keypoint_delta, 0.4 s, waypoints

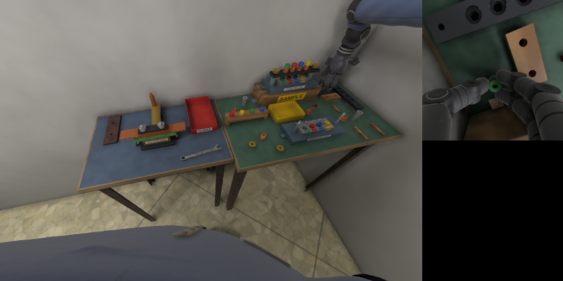R 598 522 745, 1 100 0, -22 1 -98, 8, tips 0 -16 176, 15 14 179, -15 15 178. Base. Camera 555, 0 80 60, 100 1 0

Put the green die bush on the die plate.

R497469496498500492502500508t500506498i500494498m500497499 B500500500
